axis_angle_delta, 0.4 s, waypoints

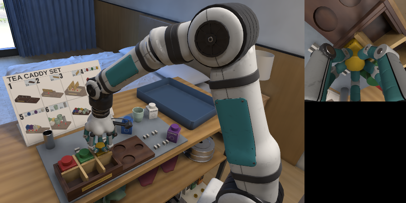R 561 -6 97, 7 1 -100, 37 93 3, 28, tips 0 -21 146, 19 -6 145, 12 18 146, -14 19 146, -22 -7 146. Camera 89 378 651, 48 -72 -51, -80 -59 8

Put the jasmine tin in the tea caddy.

position: 0.0 0.0 0.0; gripper: 3.0; thumb: 0.0 -0.1 0.0; index: 0.1 0.0 0.1; middle: 0.0 0.1 0.1; ring: 0.0 0.1 0.1; little: -0.2 0.0 0.0
